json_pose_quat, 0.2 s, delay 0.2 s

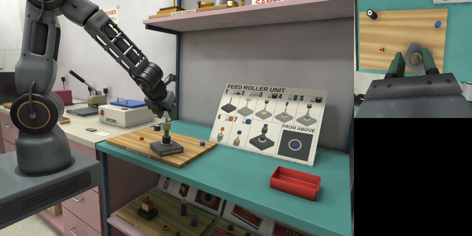R 441 -152 1027, 64 14 -76, 22 -98 0, 43. Base. Camera -189 -694 1208, 77 60 -23, 62 -78 2
{"arm": {"position": [0.441, -0.152, 1.027], "rotation": [0.036, -0.931, -0.104, -0.347], "gripper": 0.043}, "base": [0.000, 0.000, 0.000]}

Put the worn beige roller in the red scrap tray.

{"arm": {"position": [0.446, -0.151, 0.997]}}
